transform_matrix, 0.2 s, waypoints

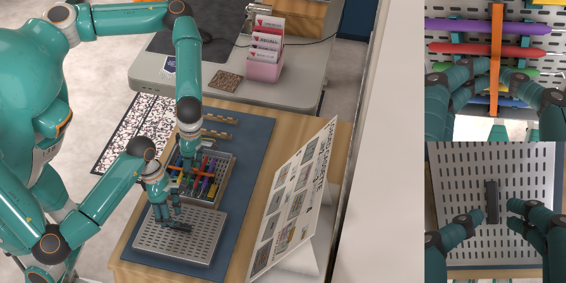R 520 -80 828, 31 4 -95, 5 -100 -2, 24, tips 0 -21 146, 12 20 147, -12 20 147. L 489 135 789, -1 7 -100, 3 -100 -7, 7, tips 0 12 144, 12 -12 146, -12 -12 147. Base. Camera 968 -1088 2110, -24 69 -68, 95 32 0
right matrix: 0.949 0.048 0.311 0.520 0.038 -0.999 0.037 -0.080 0.313 -0.023 -0.950 0.828; gripper: 0.024; thumb: 0.000 -0.021 0.146; index: 0.012 0.020 0.147; middle: -0.012 0.020 0.147
left matrix: 0.999 0.033 -0.015 0.489 0.034 -0.997 0.069 0.135 -0.012 -0.070 -0.998 0.789; gripper: 0.007; thumb: 0.000 0.012 0.144; index: 0.012 -0.012 0.146; middle: -0.012 -0.012 0.147
base: 0.000 0.000 0.000

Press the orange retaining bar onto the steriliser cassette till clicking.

right matrix: 0.966 0.048 0.254 0.532 0.056 -0.998 -0.025 -0.075 0.252 0.038 -0.967 0.812; thumb: 0.000 -0.021 0.145
left matrix: 0.999 0.033 -0.014 0.488 0.034 -0.997 0.069 0.136 -0.011 -0.069 -0.998 0.800; gripper: 0.011; thumb: 0.000 0.014 0.144; index: 0.012 -0.015 0.146; middle: -0.012 -0.014 0.147
base: 0.000 0.000 0.001
